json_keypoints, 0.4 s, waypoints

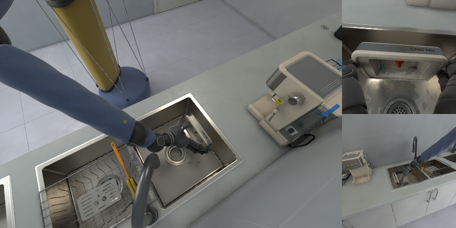R 787 -612 757, 60 56 -57, 69 -73 2, 152, tips 0 -103 169, 15 108 166, -15 104 169. Camera 722 -938 1485, -10 48 -87, 97 24 2
{"arm": {"points": [714.6, -679.6, 824.9, 727.6, -549.9, 755.4, 846.2, -674.9, 758.0], "thumb": [0.0, -103.4, 168.7], "index": [15.2, 107.6, 165.8], "middle": [-15.2, 103.9, 169.1]}}

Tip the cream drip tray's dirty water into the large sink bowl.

{"arm": {"points": [705.6, -689.2, 826.2, 725.8, -552.2, 774.7, 844.5, -677.0, 777.5], "thumb": [0.0, -81.6, 178.0], "index": [15.2, 98.5, 170.8], "middle": [-15.2, 76.9, 179.9]}}
